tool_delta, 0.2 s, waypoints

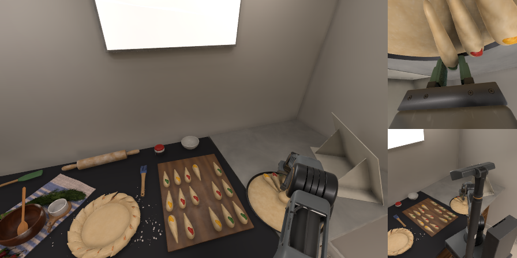R 481 691 643, 19 87 46, -92 -1 39, 27. Base. Camera 739, 0 54 84, 100 0 0

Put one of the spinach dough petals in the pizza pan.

R507500513500500500498
